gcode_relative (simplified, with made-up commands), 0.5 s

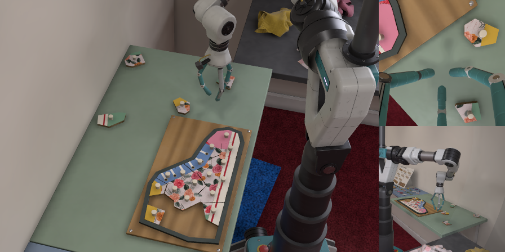R 234 -376 74, 0 1 -100, 11 -99 -1, 29, tips 0 -21 199, 18 11 200, -18 10 200. Base. Camera 462 1004 1420, -7 -68 -73, -100 9 1

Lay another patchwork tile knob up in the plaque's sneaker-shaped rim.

G91 G1 X-42.7 Y-98.5 Z-8.5 A-0.1 B0.1 C-18.8 S29.3
